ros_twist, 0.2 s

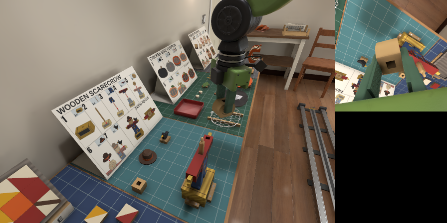R 808 -161 257, 0 0 -100, -71 70 0, 33. Camera 739 304 555, 40 -72 -56, -89 -46 -5

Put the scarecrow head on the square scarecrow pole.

twist: {linear: {x: 0.044, y: 0.202, z: 0.024}, angular: {x: -0.01, y: 0.00, z: 1.39}}
gripper: {position: 0.000}
